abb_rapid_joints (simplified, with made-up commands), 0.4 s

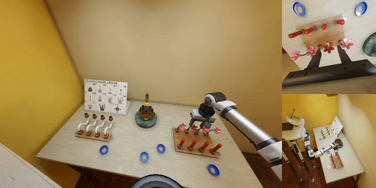R joints 75 93 -87 109 -87 89 22, 694 -159 969, 5 2 -100, -21 98 1, 53. Torso joints 678. Base. Camera 250 32 1482, 73 29 -62, 37 -93 0
MoveAbsJ [74.9,93.3,-87.3,109.3,-86.7,88.8,22.2], v10, fine, tool0;
g_MoveTo 52.8;
Set_torso [677.8];
Set_base [0.0,0.0,0.0];

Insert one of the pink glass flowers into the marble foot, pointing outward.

MoveAbsJ [74.6,90.1,-90.0,108.9,-90.6,87.2,22.0], v80, fine, tool0;
Set_torso [681.0];
